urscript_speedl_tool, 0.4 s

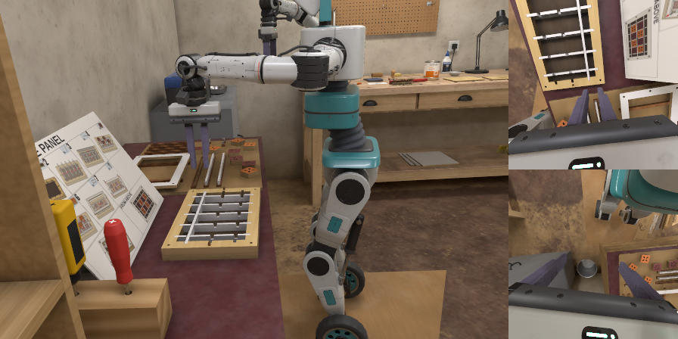R 62 169 1686, 0 100 0, -23 0 -97, 128. L -167 344 988, -1 100 -1, -100 -1 1, 22. Base. Camera 450, -2 35 94, 100 5 0

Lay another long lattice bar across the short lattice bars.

speedl(in_tool([0.000, 0.000, 0.000, 0.00, 0.00, 0.00]), a=5) # right
rq_move(0) # right
speedl(in_tool([-0.247, 0.004, -0.002, 0.02, 0.00, -0.05]), a=5) # left
rq_move(210) # left
set_base([0.000, 0.000, 0.000])
